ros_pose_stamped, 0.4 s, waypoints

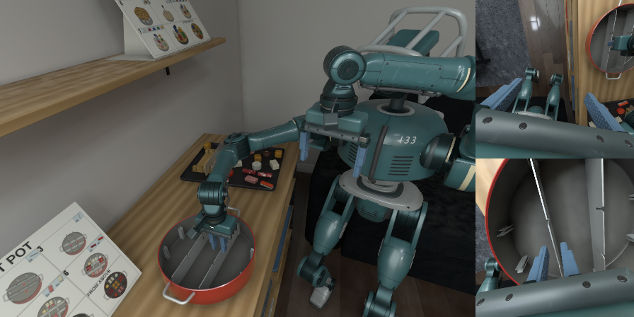R 551 -300 85, -1 -1 -100, 26 -97 0, 22. L 413 -52 402, 0 0 -100, 0 -100 0, 110. Base. Camera 919 112 725, -65 -56 -52, -62 78 -6
right_pose: {position: {x: 0.5509, y: -0.3004, z: 0.0853}, orientation: {x: 0.991, y: 0.132, z: -0.006, w: 0.003}}
right_gripper: {position: 0.0219}
left_pose: {position: {x: 0.4134, y: -0.0516, z: 0.4018}, orientation: {x: -1.000, y: 0.000, z: 0.000, w: 0.000}}
left_gripper: {position: 0.1100}
base: {forward: 0.0000, left: 0.0000, turn_left: 0.000}

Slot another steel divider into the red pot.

right_pose: {position: {x: 0.5108, y: -0.3432, z: 0.1226}, orientation: {x: 0.991, y: 0.135, z: -0.002, w: 0.000}}
right_gripper: {position: 0.0228}
left_pose: {position: {x: 0.4134, y: -0.0517, z: 0.4019}, orientation: {x: -1.000, y: 0.000, z: 0.000, w: 0.000}}
